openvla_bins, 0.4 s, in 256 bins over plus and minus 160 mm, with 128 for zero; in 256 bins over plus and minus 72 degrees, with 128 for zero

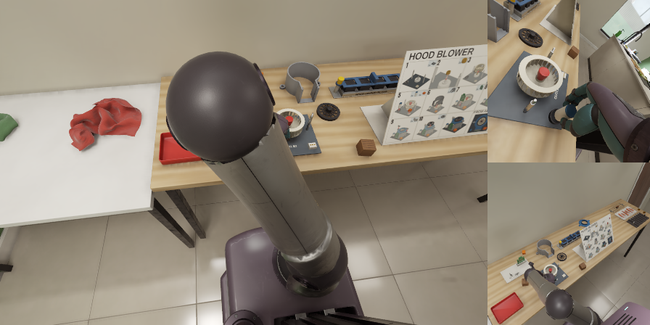R 92 -74 713, -1 53 85, 99 12 -6, 20, tips 14 29 124, 24 64 125, 6 64 125, -10 43 56, -22 41 51. Base. Camera 646, 0 -52 -86

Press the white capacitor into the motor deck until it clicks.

128 133 137 127 127 128 15 128 128 128 128 128 128 128 128 128 128 128 128 128 128 128 128 128 128
